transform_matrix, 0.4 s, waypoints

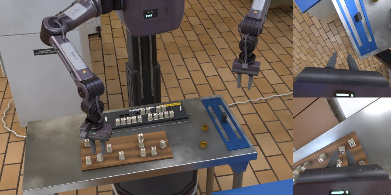R 503 -403 61, 0 0 -100, -56 -83 0, 28. L 405 295 120, 0 0 -100, -68 -73 0, 34. Base. Camera 1735 -615 1118, -79 27 -55, 35 94 -4
right matrix: 0.826 -0.563 0.001 0.503 -0.563 -0.826 0.000 -0.403 0.001 0.000 -1.000 0.061; gripper: 0.028
left matrix: 0.732 -0.682 -0.001 0.405 -0.682 -0.732 -0.002 0.295 0.000 0.002 -1.000 0.120; gripper: 0.034
base: 0.000 0.000 0.000

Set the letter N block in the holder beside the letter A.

right matrix: 0.825 -0.565 0.002 0.503 -0.565 -0.825 -0.003 -0.403 0.003 0.002 -1.000 0.038
left matrix: 0.732 -0.682 -0.002 0.405 -0.682 -0.732 -0.002 0.295 0.000 0.002 -1.000 0.120
